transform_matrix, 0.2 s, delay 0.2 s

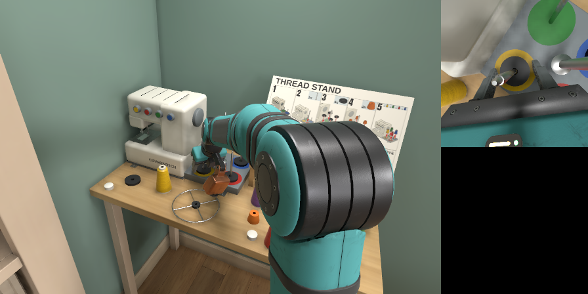R 528 -621 45, 34 -31 -88, -67 -74 0, 65. Base. Camera 164 133 632, 32 -80 -51, -92 -39 4
matrix: 0.654 -0.674 0.343 0.528 -0.596 -0.739 -0.315 -0.621 0.466 0.002 -0.885 0.045; gripper: 0.065
base: 0.000 0.000 0.000

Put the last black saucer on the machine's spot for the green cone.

matrix: 0.670 -0.658 0.343 0.524 -0.587 -0.753 -0.297 -0.601 0.453 -0.002 -0.891 0.096
